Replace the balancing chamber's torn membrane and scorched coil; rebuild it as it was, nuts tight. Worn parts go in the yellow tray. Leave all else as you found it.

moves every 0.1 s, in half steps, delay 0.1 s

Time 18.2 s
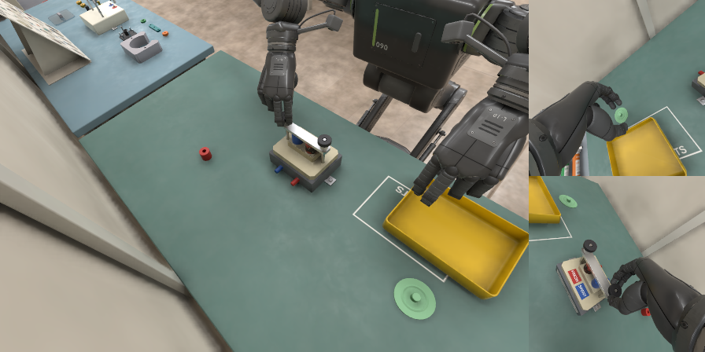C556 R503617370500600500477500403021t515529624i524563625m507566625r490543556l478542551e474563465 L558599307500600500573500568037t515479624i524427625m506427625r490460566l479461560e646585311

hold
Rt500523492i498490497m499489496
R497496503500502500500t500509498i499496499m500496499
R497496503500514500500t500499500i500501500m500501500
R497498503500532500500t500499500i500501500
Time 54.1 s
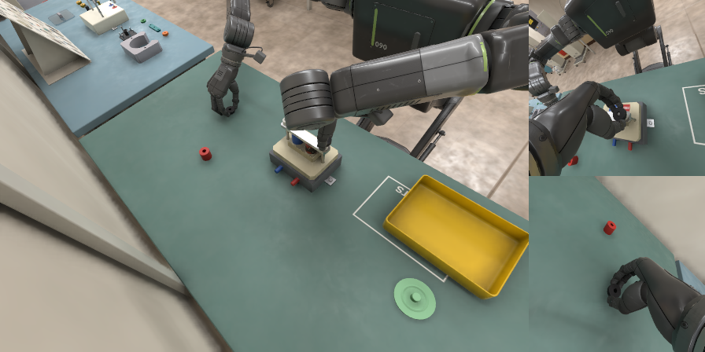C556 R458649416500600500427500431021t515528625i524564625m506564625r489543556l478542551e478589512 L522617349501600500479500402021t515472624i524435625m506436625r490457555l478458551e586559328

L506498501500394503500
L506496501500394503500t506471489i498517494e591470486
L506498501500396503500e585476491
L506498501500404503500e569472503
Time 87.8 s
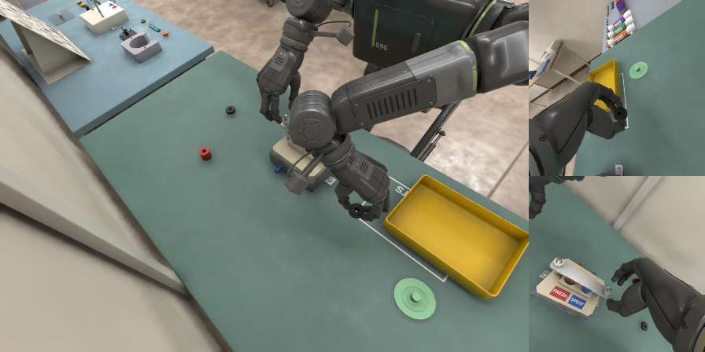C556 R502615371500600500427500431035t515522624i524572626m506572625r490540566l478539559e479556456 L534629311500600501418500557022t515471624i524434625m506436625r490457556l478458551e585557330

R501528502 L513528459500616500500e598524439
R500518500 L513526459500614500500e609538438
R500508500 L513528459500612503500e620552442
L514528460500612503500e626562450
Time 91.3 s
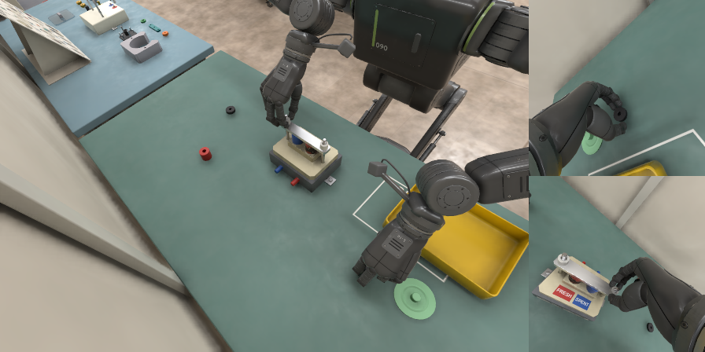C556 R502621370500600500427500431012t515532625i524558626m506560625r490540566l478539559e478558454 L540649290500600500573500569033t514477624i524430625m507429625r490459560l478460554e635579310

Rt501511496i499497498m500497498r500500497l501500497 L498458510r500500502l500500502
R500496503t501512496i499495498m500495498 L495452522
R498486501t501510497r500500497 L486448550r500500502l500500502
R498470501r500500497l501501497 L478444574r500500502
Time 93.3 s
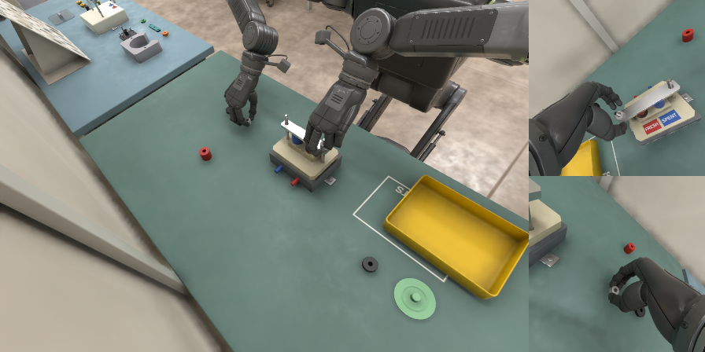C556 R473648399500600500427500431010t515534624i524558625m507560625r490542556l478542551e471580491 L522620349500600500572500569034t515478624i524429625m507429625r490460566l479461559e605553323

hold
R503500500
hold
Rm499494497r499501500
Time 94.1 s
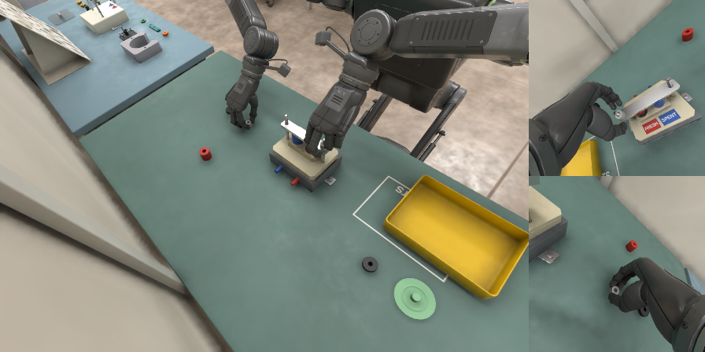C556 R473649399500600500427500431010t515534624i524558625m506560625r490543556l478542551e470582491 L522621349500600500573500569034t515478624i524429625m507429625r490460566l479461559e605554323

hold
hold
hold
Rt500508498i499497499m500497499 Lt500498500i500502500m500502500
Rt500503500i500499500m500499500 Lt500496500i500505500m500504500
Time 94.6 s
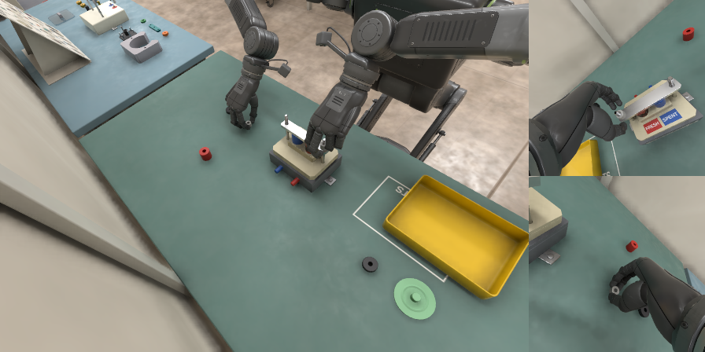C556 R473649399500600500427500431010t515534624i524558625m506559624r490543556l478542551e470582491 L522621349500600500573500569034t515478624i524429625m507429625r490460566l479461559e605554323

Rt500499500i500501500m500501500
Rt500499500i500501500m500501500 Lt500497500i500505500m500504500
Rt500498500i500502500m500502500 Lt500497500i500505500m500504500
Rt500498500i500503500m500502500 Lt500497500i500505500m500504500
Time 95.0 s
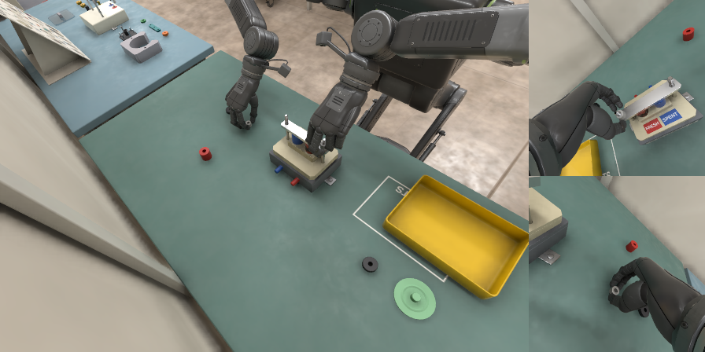C556 R473649399500600500427500431013t515532624i524559625m506561625r490543556l478542551e470582491 L522621349500600500573500569024t515473624i524435625m507433625r490460566l479461559e605554323

Rt500494500i500507500m500506500r500499501l500499501 Lt500497500i500505500m500504500
Rt500489500i500510500m500508500r500500503 Lt500497500i500505500m500504500
Rt500488500r500498506l501498505 Lt500496500i500505500m500504500
Rt500490499r500499503l501499504 L501498502i500505500m500504500
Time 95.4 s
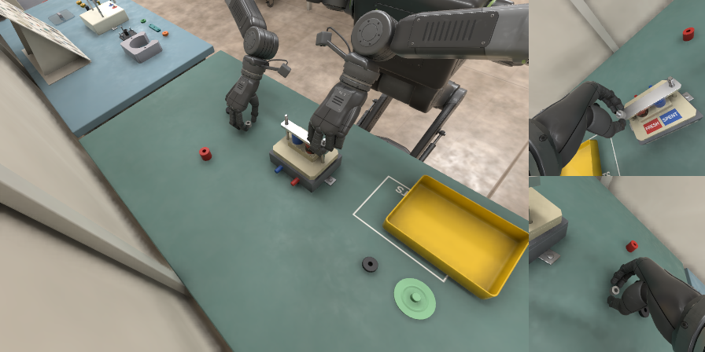C556 R473650399500600500427500431031t515523624i524569625m506569625r490542559l478540553e470582491 L522621349500600500573500569014t515470624i524441626m507439625r490460566l479461559e605554323

Rm500502500r501497504l501498504 Lt500496500i500500499m500504500
R503498500t500501500r500499505l500499504 Lt500501500i500500499m500504500
Rt500504501 L503500500t501498499i499503499m500500499
R503496500r500500502 L503498500t501493498i499506499m499502499r500500499l500500499
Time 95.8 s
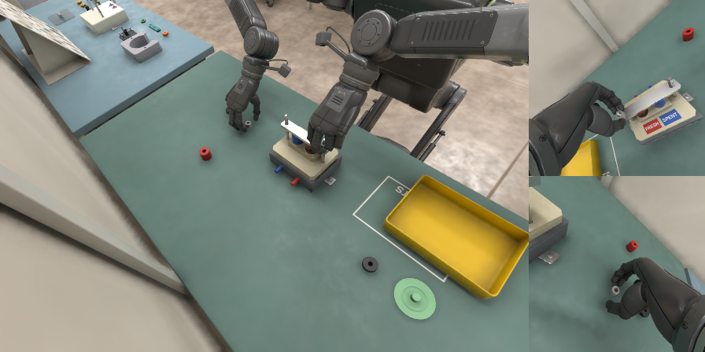C556 R473650399500600500427500431036t515519624i524570625m506571625r490540564l479538558e470582491 L522621349500600500573500569013t515469624i524441625m507442626r490460566l479461559e605554323

R503484500i500501500r500500501 L504488502t501491498i499506499r500500497l501500497
R503470500t500503500i500499500m500498500 L504474502m500503499
R509454492t500501500i500501500m500500501l501500501 L503456500i499506498r500500497l501499497
R519440482 L503446497m500504498r500500497l501500498
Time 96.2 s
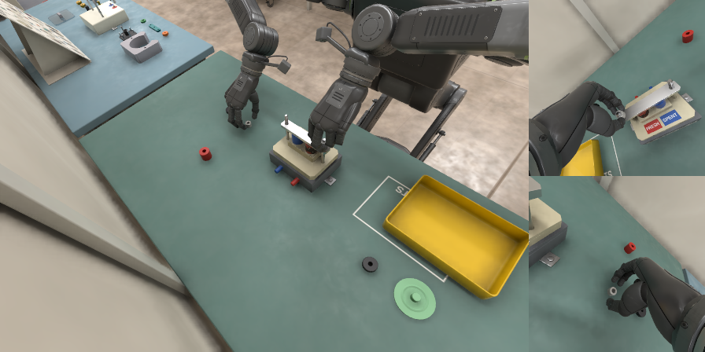C556 R474644399500600500427500431032t515523624i524570625m506570625r490540566l479539559e471580491 L522616349500600500573500569010t514467624i524443626m506441625r490460563l479460556e606552324

R535432467i500501500m500501500 L506460488l500500498
R551432451 L508484475r500500497l500500498
R559434440e506442421 L514512453m500503499l500500498e526514484
R562438437 L517532432t502492498r500499497l500499498e536528474
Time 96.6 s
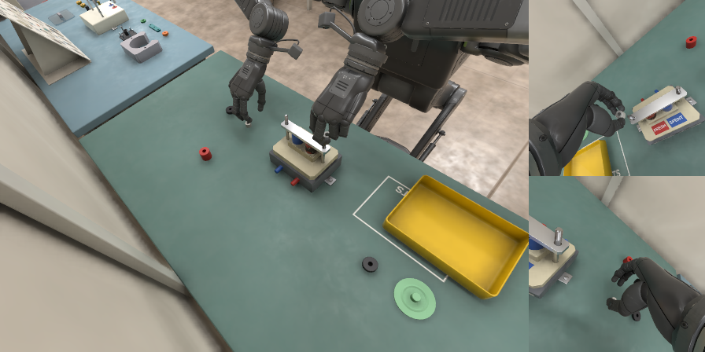C556 R481632391500600500427500431033t515523624i524571625m506571625r490540566l479539560e471573484 L523611346500600500573500569010t514467624i524443625m506442625r490460560l479460554e609552323

R567442436 L521546421l500499498e542540469
R570446434 L522554416e542546469
R569450432 L520558417t502491497i498506498m500504498r500499499l500499499
R569454432 L520560417l500499499
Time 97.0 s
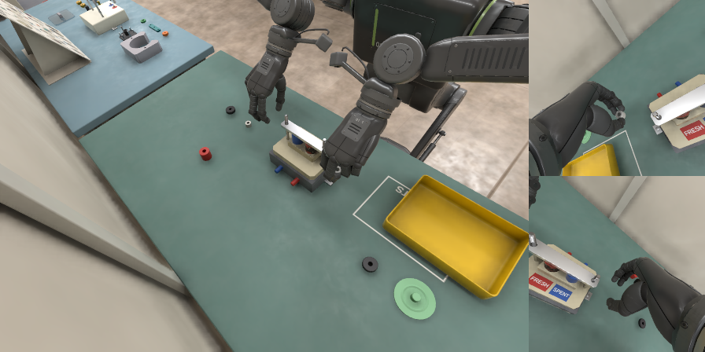C556 R495620377500600500427500431033t515523624i524571625m506571625r490540566l479539560e474562466 L527622329500600500573500569010t514467624i524443625m506442625r490459557l478459552e617559317

R570468434 L520566420t502490497i498507498r500499499
R567482436 L520566422r499499499
R554506449 L518568429r499499499
R535526467e520500451 L514566437r500498499
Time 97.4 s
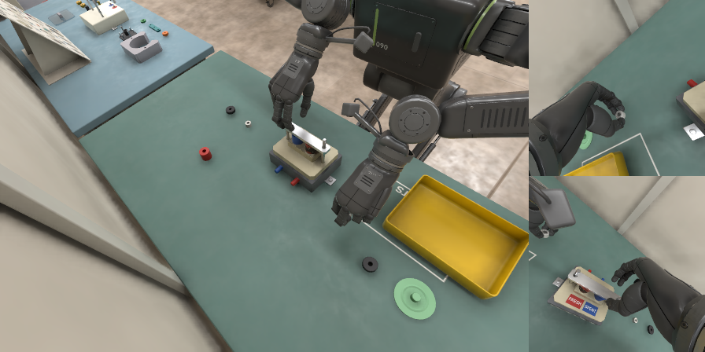C556 R509615363500600500427500431033t515523624i524571625m506571625r490540566l479539560e481555447 L531636311500600500573500569009t514467624i524443626m506442625r490458556l478458551e624569312

R514536486 L507556461
R504534499 L505544483e499518496
R499526506 L502526496
R498516504 L501516502
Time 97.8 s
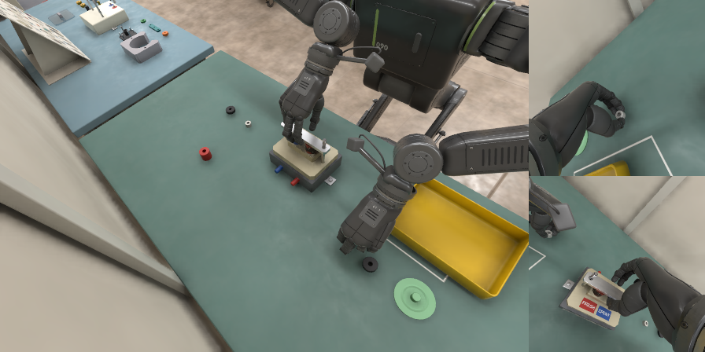C556 R513623359500600500427500431033t515523624i524571625m506571625r490540566l479539560e484557439 L533648303500600500573500569009t514467624i524443626m506442625r490457556l478458551e626576310

R500506503
hold
hold
L500500503
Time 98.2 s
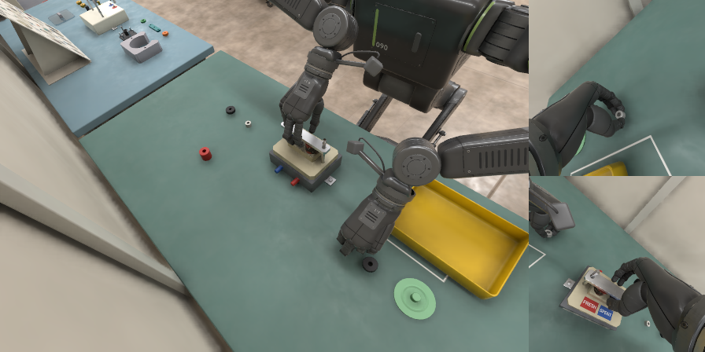C556 R513624359500600500427500431033t515523624i524571625m506571625r490540566l479539560e483558439 L533649303500600500573500569009t514467624i524444626m506442625r490457556l478458551e626577310

hold
hold
R498498504
R497498505
hold
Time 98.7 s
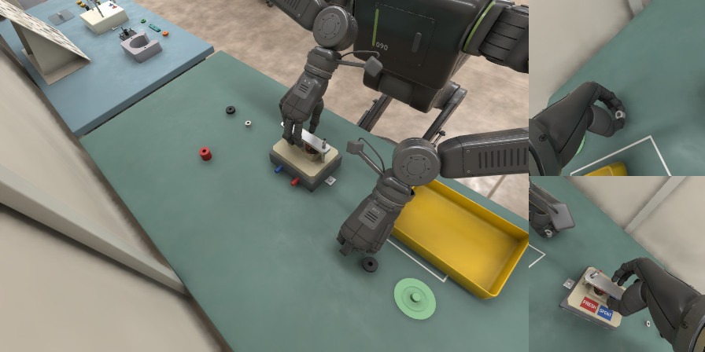C556 R512624359500600500427500431033t515523624i524571625m506571625r490540566l479539560e483558439 L533649303500600500573500569009t514467624i524444626m506442624r490457556l478458551e626577310

hold
hold
Rt500505500i500496500m500495500 Lt502495499i499503499m500502499
Lt501500500i500501500m500501500
R501498502t500505500i500496500m500495500 Lt500501500i500499500m500499500
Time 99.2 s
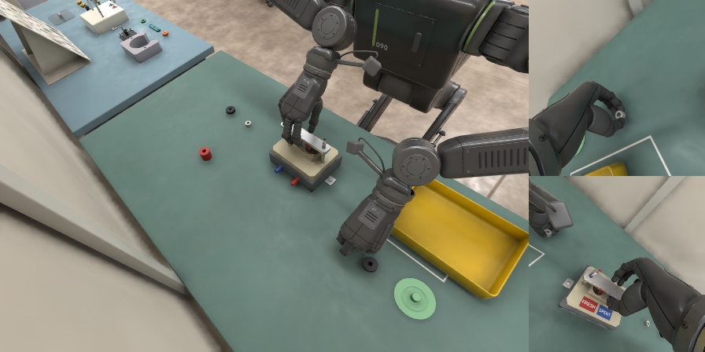C556 R512624360500600500427500431029t515525624i524569625m506569625r490540566l479539560e483558439 L533649303500600500573500569010t514468624i524443626m506442624r490457556l478458551e626577310

Rt500505500i500495500m500495500 Lt500501500i500498500m500498500
Rt500504500m500495500 Lt500502500i500497500m500497500
Rt500499500i500495500m501500500 Lt500502500i500497500m500497500
Rt500505499i499498500m500498499 Lt501508500i501487499m500491500r500502504l500501503
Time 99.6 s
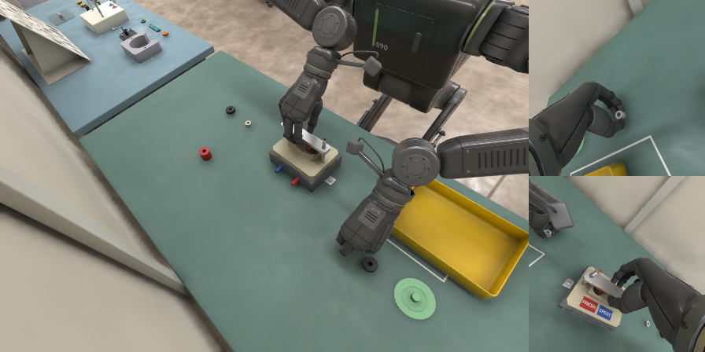C556 R512624360500600500427500431021t515528625i524565625m506565626r490540566l479539560e483558439 L533650303500600500573500569014t514470624i524442626m506440625r490457556l478458551e626577310

R501498502t501515495i499495498m500494497r500500497l500501498 Lt501510500i501482499m500488500
Rt502523492i498492497m499490496l501500497 Lt501507500i500482499m500490501r500502507l501502506
R500494503t503523492i499490497m499489496r500500497l501500497 L501494502t501504500i499494500r500500504l500501503
R500484503m499488495r500500497l501500497 L501482502i499502500r500500504l500500503
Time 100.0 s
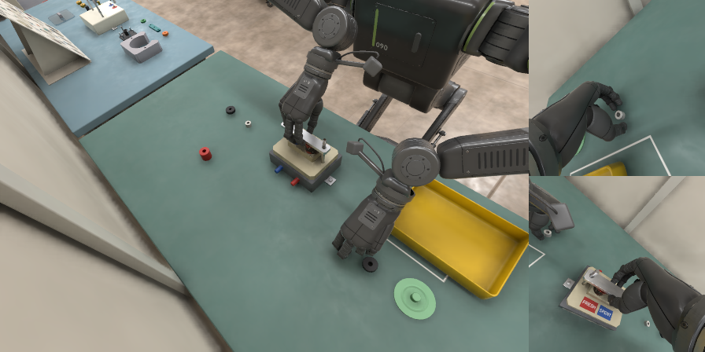C556 R512624360500600500427500431019t515530624i523564625m506564625r490540564l479539558e483558439 L533650303500600500573500569037t515478624i525425625m507429625r490459560l478460555e626577310

R500470503i499489496r500500497 L498464504i499504501l500500502
R500452503r500500497l500500498 L495440517500504500500r500500502
R500436503r500500497l500500498 L491424533500506500500
R498434507 L484418554500512500500t500499500i500501500r500501501l501500501
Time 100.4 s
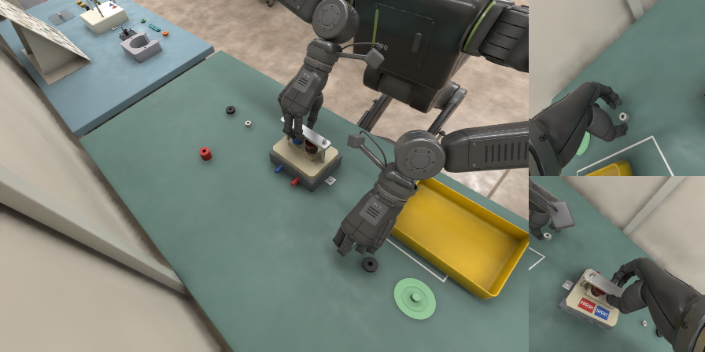C556 R512619359500600500427500431018t515530624i524564625m506564625r490540561l479539555e484556440 L532643304500600500573500568038t515480624i523426625m507427625r490459564l478460558e627575311

R493444513t502522492i498490497r500501497l500501498 L478422569500518500500e486458514
R473462530 L474424580500526500500r500501501e484456515
R450478550 L474430585500532500500l500501501
R436498570i499489497r500501499l500501499 L473438591500538500500
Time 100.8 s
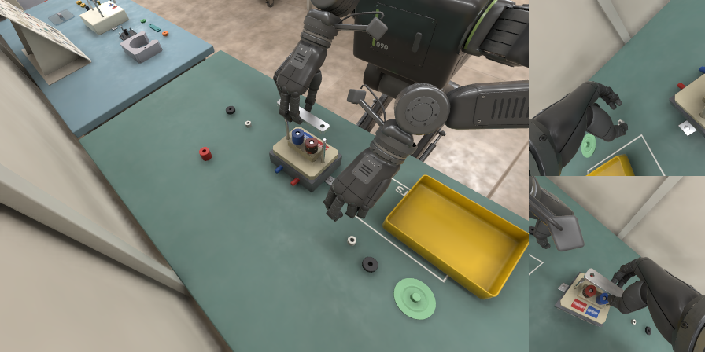C556 R510607362500600500427500431018t515531624i523564625m506564625r490540558l479540552e484552446 L528626317500600500581500558037t515479624i523427625m507427625r490460565l479460559e625566314

R427512579 L471442595500540500500
R425520579e468534598 L470450596500538500500
R425526579501500502500r499501499l500501499e475538597 L471460598500534500500
R428532576e479544599 L473480594500528500500
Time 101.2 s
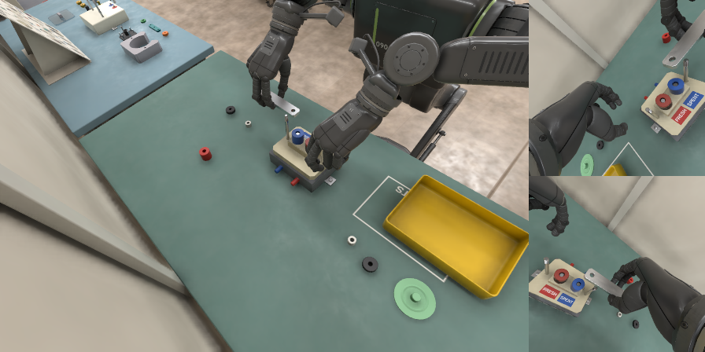C556 R495609377500600500427500431018t515531624i524564625m506564625r490541557l478541552e476558466 L522614337500600500594500533037t515479624i523427625m507427625r490460566l479461560e619560316

R431540574 L475504584500522500500
R436546570 L482534558502514499500e458500508
R436554567 L492556532503508500500e470512501
R442560562 L499556511501504502500e485522491
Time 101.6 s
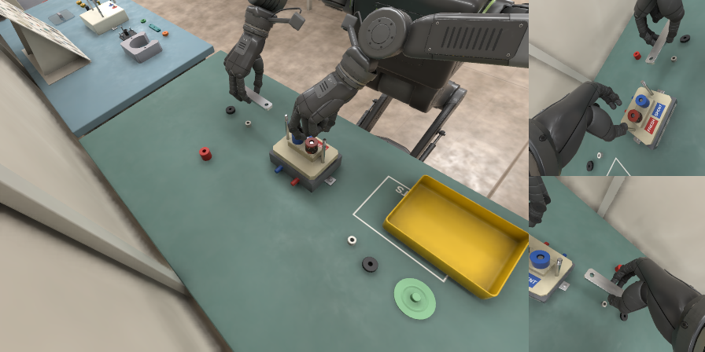C556 R479618393500600500427500431018t515531624i524564625m506564625r490542556l478542551e473569486 L516615354500600499599500517037t515479624i523427625m507427625r490460566l479461560e609558319

R448570557 L503548503e488522492
R459580545 L504534499
R469582532 L503520500
R484572518 L502510499
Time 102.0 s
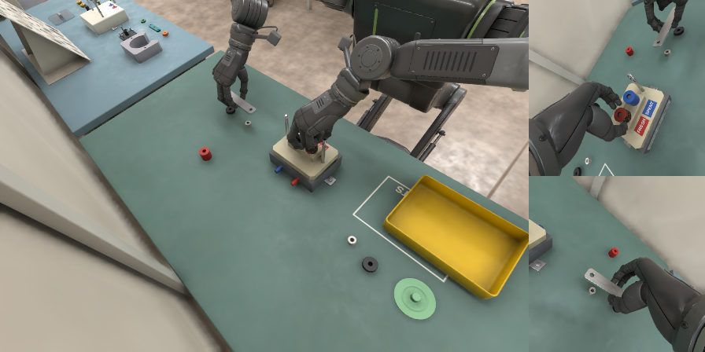C556 R467636406500600500427500431018t515531624i524564625m506564625r490542556l478542551e474583502 L516626356500600500599500515037t515479624i523427625m507427625r490460566l479461560e606562318

R495552507
R501534502t501521493r500501500
R503518500 L504498499
R503506500
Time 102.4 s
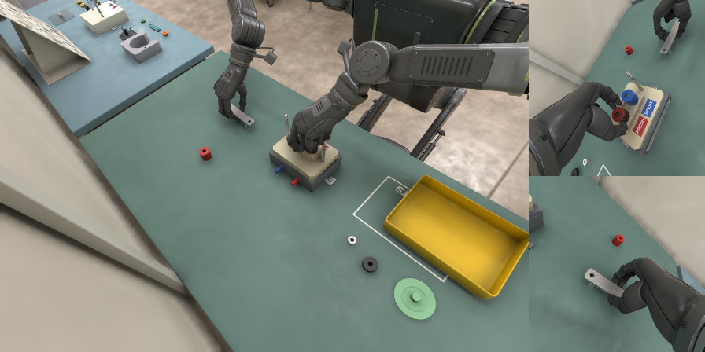C556 R465646408500600500427500431018t515531624i524564625m506564625r490542556l478542551e474586503 L516627356500600500599500515037t515479624i523427625m507427625r490460566l479461560e606562318

R503500500
hold
hold
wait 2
R506496498
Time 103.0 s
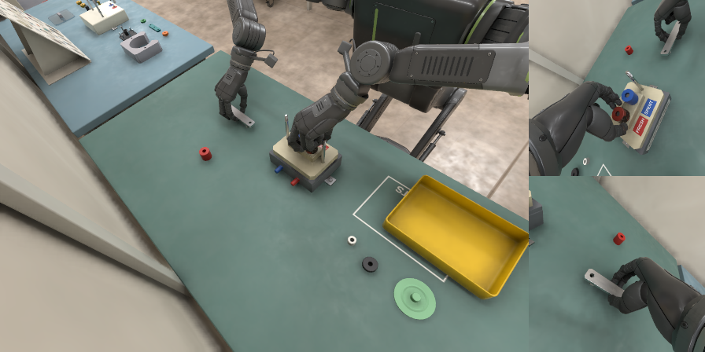C556 R465647408500600500427500431018t515530624i524564625m506564625r490543556l478542551e474587503 L516627356500600500599500515037t515479624i523427625m507427625r490460566l479461560e606562318

hold
hold
hold
Rt500511497i499495498m500494498 Lt500496500i500505500m500505500
Rt501500500i500499500m500499500
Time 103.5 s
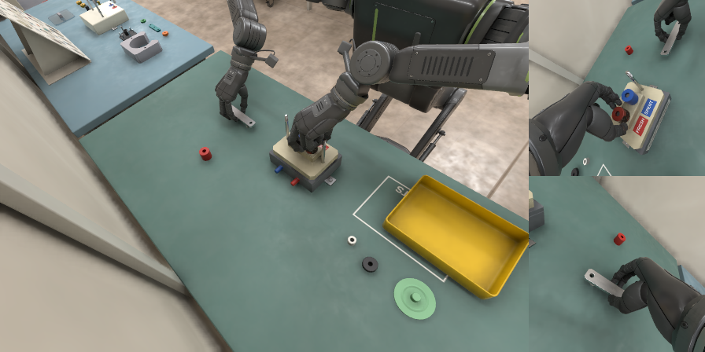C556 R466647407500600500427500431018t515530624i524564625m506564625r490543556l478542551e473586502 L516627356500600500599500515037t515479624i523427625m507427625r490460566l479461560e606562318

R502498499t500499500i500501500m500501500 Lt500496500i500505500m500506500
R502496499t500499500i500502500m500502500 Lt500497500i500505500m500506500
R503486500t500499500i500503500m500503500 Lt500497500i500505500m500506500
R503476500t500498500i500503500m500503500 Lt499501501i500506500m500501500
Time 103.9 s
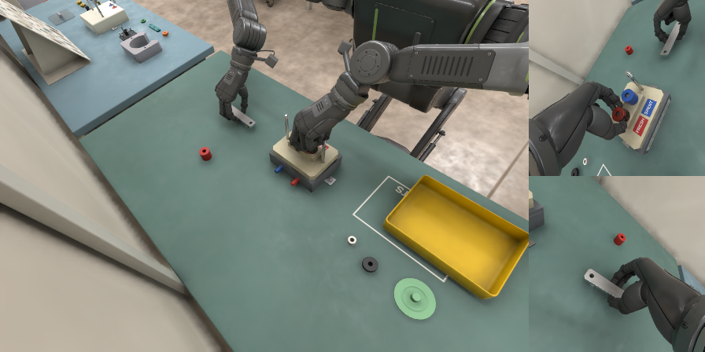C556 R465647407500600500427500431023t515528624i524566625m506566625r490543556l478542551e473586502 L516627356500600500599500515026t516475624i524434626m507434626r490460566l479461560e606562318

R503472500t500497500i500503500m500503500e500486500 Lt500495499i500503499m500503498l500500499
R503472500r500499504l500499501 Lt501488497i499505498m499506497r500500497l501500498
R503480500l501498505 Lt501487497i499504498l501500497
Rt500499500r500497504l500499504 L503496500r500500497
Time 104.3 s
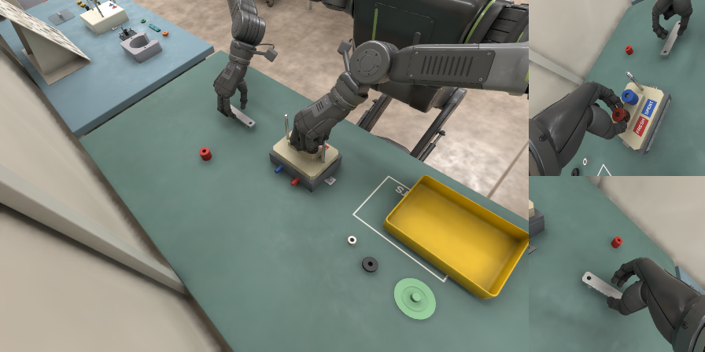C556 R466642407500600500427500431028t515525624i524569625m506569625r490542557l478541551e474584503 L516627356500600500599500515024t515474624i524435626m506436625r490460565l479461559e606562318

Rr500499505l500499503 L503484500t501488497i499507498m500507498r500500497l501500497
Rr500499505l501498503 L503468500
Rr500500504l501498503 L503444500r500500497l500500498
L504426499t500487497r499500497l500500498
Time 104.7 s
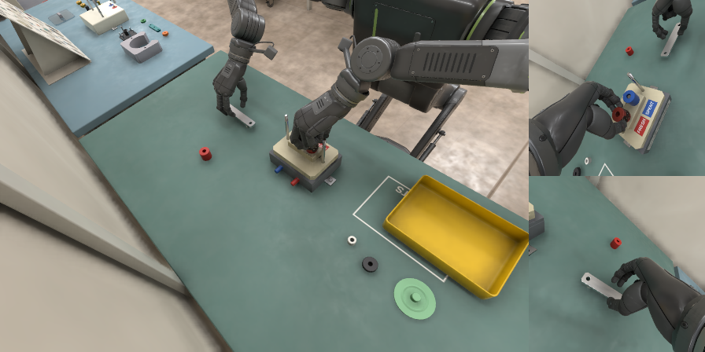C556 R465642407500600500427500431029t515525624i524569625m506569625r490540563l478539556e474584503 L516625356500600500599500515023t516473624i524435625m506436625r491460561l480461555e607561318

Rr500500501l500500501 L515424490500498500500t500486496i499508498l500500498
Rl500501501 L529432479t500484496m500508497r500499498l500499498e541480503
L553454457500494500500t501483496i499509498r500499498e566494493
Rl500501501 L575478440500492500500m500509497l500499499e588512485
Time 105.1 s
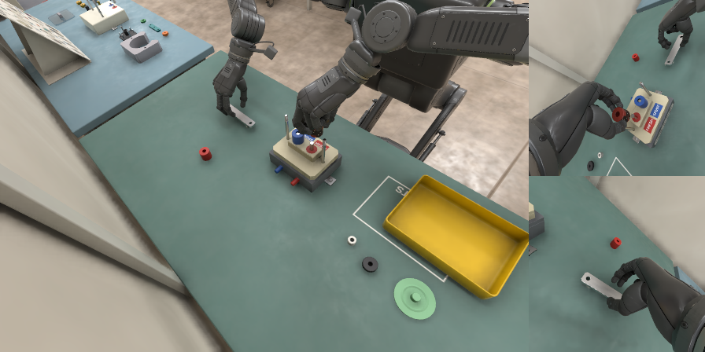C556 R465642407500600500427500431029t515525624i524569625m506569625r490540566l478538558e474584503 L519610354500600500599500516022t515473624i524435625m506436625r490460558l479461553e613556319

L589498431500488500500t501483495r500499499l500499499
L590510430500484500500
L589518431500480500500
L587524433502478499500r499499499l500499499e594544499
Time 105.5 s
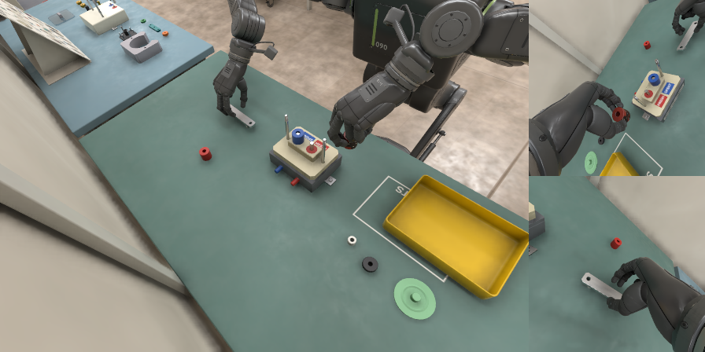C556 R466642407500600500427500431029t515525624i524569625m506569625r490540566l478539559e474584503 L536608340499600500597501525022t516473624i524436626m506436626r490459557l478459552e634562316

L585528434502476499500e592544506
L585530434499474498500
L585534434499472498500
L585534434499472498500
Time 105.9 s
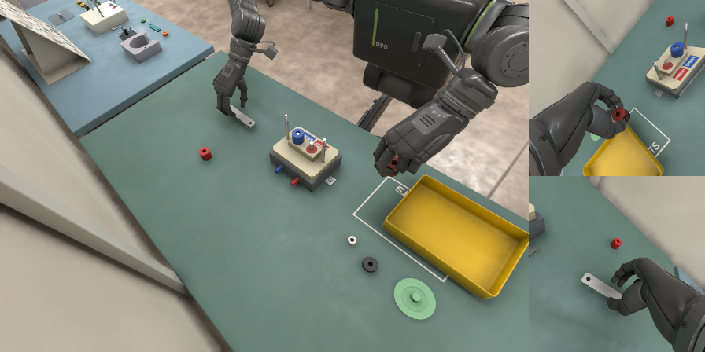C556 R466641407500600500427500431029t515525624i524569625m506569625r490540566l478539559e474584503 L554615325500600500591500541022t516473624i524436626m506436626r490458556l478458551e653572317

L585536434500474500500
L584536435500476500500
L582538436499478498500
L581538438499482498500
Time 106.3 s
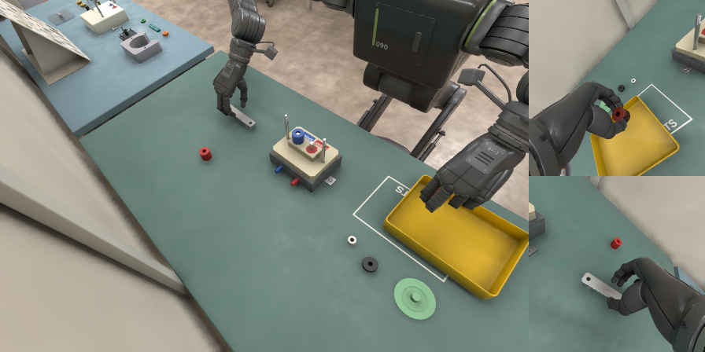C556 R466641407500600500427500431029t515525624i524569625m506569625r490540566l478539559e474584503 L572623311499600501581500558022t516473624i524436626m506436626r490458556l478458551e670587322

L579538439500486500500
L573534444500488500500
L556526458499492498500
L534516472499496498500e516526520
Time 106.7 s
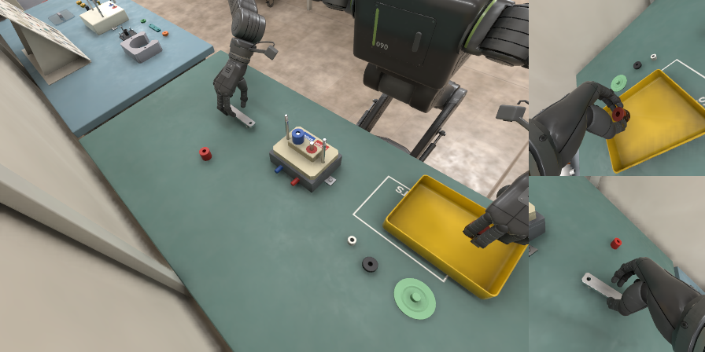C556 R466641407500600500427500431029t515525624i524569625m506569625r490540566l478539559e474584503 L588631298499600501574500567022t516473624i524436626m506436626r490458556l478458551e682599331

L514506489
hold
hold
hold
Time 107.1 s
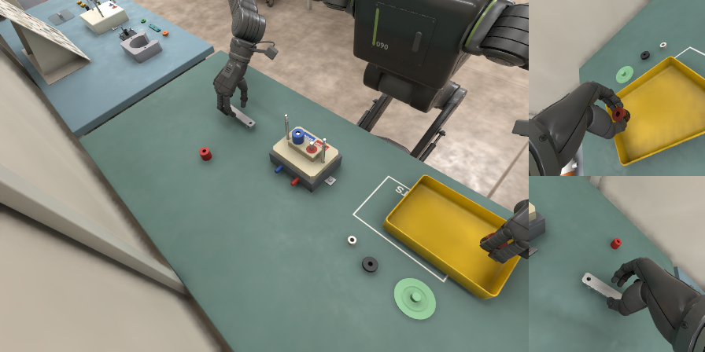C556 R466641407499600500427500431029t515525624i524569625m506569625r490540566l478539559e474584503 L593634294500600500573500568022t516473624i524436626m506436626r490458556l478458551e685603333

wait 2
L498496504
R498500501
hold
L498498501
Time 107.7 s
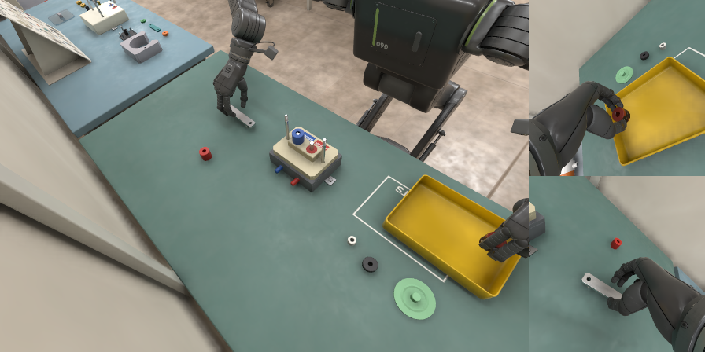C556 R466641407499600500427500431029t515525624i524569625m506569625r490540566l478539559e474584503 L593634294500600500573500568022t516473624i524436626m506436626r490458556l478458551e684602333

R500498503
hold
L501502502
L501512504
L501526504
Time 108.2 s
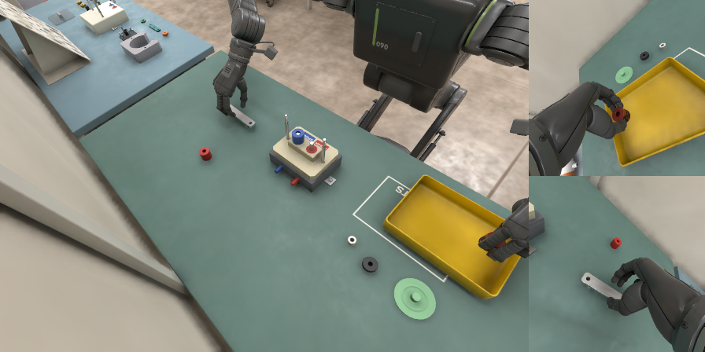C556 R466642407499600500427500431029t515525624i524569625m506569625r490540566l478539559e474584503 L593634294500600500573500568022t516473624i524436626m506436626r490458556l478458551e684602333

L501538504
L500540503
L500534503
L501524502
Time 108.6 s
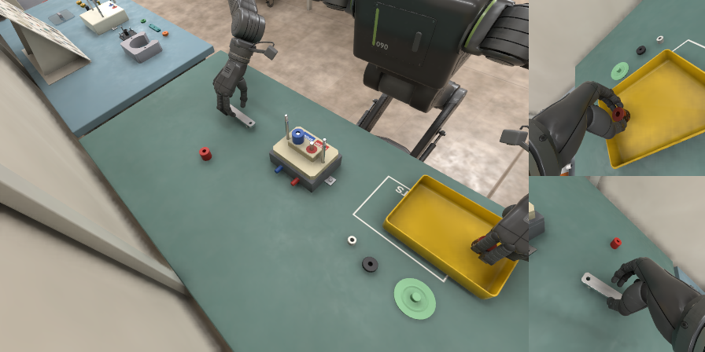C556 R466642407499600500427500431029t515525624i524569625m506569625r490540566l478539559e474584503 L593642295500600500573500568022t516473624i524436626m506436626r490458556l478458551e685603334

L501516502
L500508500
hold
hold
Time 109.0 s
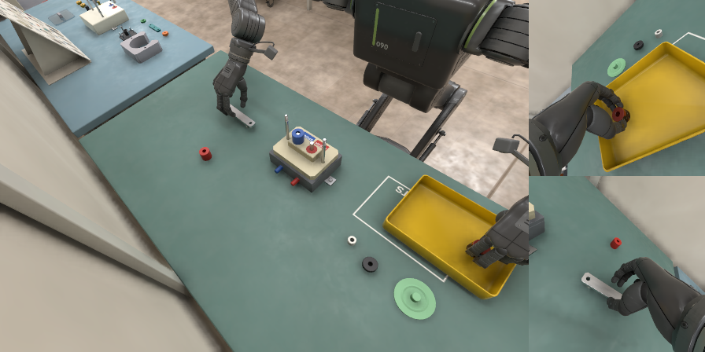C556 R466641407499600500427500431029t515525624i524569625m506569625r490540566l478539559e474584503 L593646295500600500573500568022t516473624i524436626m506436626r490458556l478458551e686603335

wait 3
L500500500
hold
hold
Lt501487497i498507498m500506498r500499500
Lt500496499i499502499m500502499
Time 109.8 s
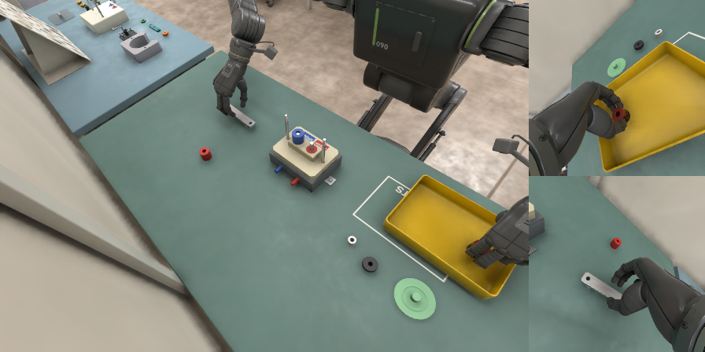C556 R466642407499600500427500431029t515525624i524569625m506569625r490540566l478539559e474584503 L593646295500600500573500568022t516473624i524436626m506436626r490458556l478458551e686603335

Lt500501500i500499500m500499500r500501500
L501498502t500501500m500499500r500501500
L501486502t500501500i500498500m500498500
L498470501t500502500i500498500m500498500
L494460505t500505500i500494500m500493500r500500501l500501501
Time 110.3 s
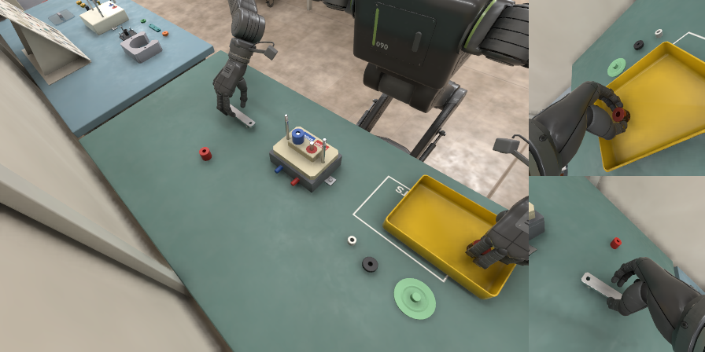C556 R466642407499600500427500431029t515525624i524569625m506569625r490540566l478539559e474584503 L593644295500600500573500568027t516476624i524433626m506434626r490459556l478458551e686603335

L484460513t500510500i500489500m500488500r500501504
L465464530t500507500l500501504
L444464548499500498500r500501507l501501503
L427468559l501501506
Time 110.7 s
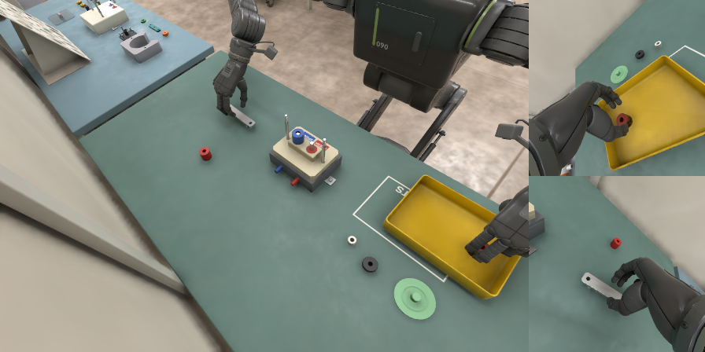C556 R466641407499600500427500431029t515525624i524569625m506569625r490540566l478539559e474584503 L588637299500600500573500568046t515484624i524423626m506423626r490460560l478460553e681598330

L419470565497500500500r500500504l501501504
L416472568496500498500r500500502l500500503e416424450
L416472570497500497500r500500502l500500502e403414452
L416472570497500497500e392412461
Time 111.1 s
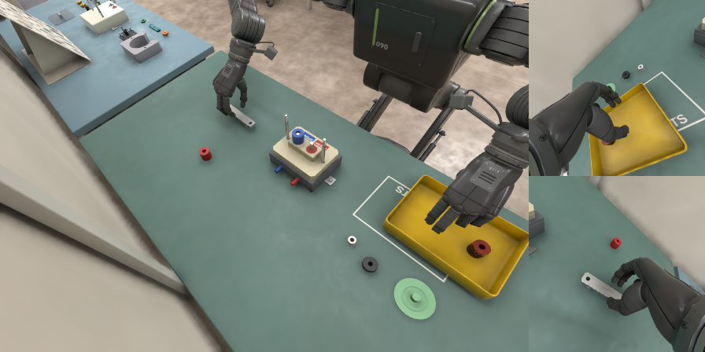C556 R466642407499600500427500431029t515525624i524569625m506569625r490540566l478539559e474584503 L573631311501600498573500568047t516484624i524422626m506422626r490460565l479461558e669587321

L416476570497500497500e382418472
L417478569496500498500
L417478569496500498500
L416480570497500497500
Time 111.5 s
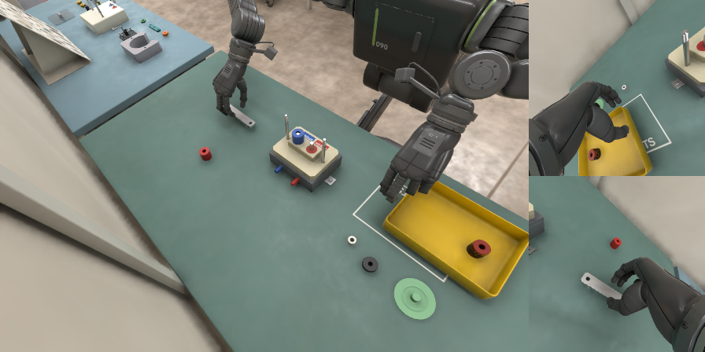C556 R465642407499600500427500431029t515525624i524569625m506569625r490540566l478539559e474584503 L555626325504600495573500569047t516484624i524422626m506422626r490460566l478461559e644570315

L417482569497500497500e373446517
L417482569496500498500e377450529
L416484570496500498500e378460537
L417488569e385476541
